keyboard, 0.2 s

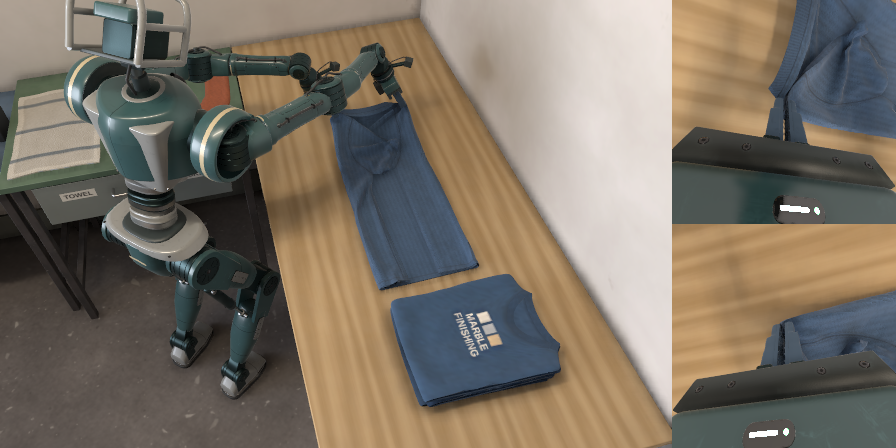R 176 1223 1549, 46 88 5, 20 -5 -98, 5. L -40 1222 1501, 45 89 6, 22 -4 -97, 4. Base. Camera 2114, -2 76 65, 100 3 0

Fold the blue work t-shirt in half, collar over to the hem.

R> r16 x5 L> r15 x4
